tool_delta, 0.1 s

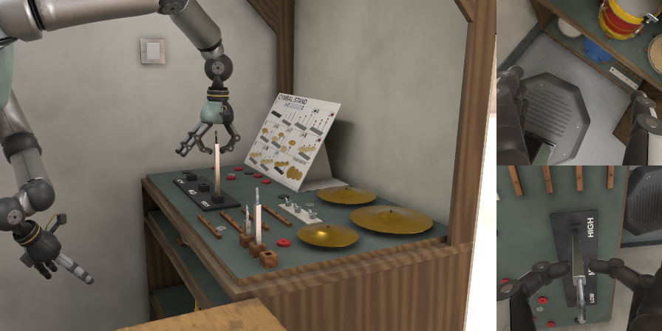R -91 285 1296, -5 100 -3, -91 -6 -40, 20, tips 0 -20 128, 23 100 131, 0 18 130, -23 100 131. L -461 554 1122, 36 83 42, 81 -6 -58, 126, tips 0 76 145, 23 -74 147, 0 -74 147, -23 -74 147. Base. Camera 1254, 0 24 97, 100 1 0

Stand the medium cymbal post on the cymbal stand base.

R500500498500500500499t500500500i500502499m500501500r500502499 L500500500 B500500500
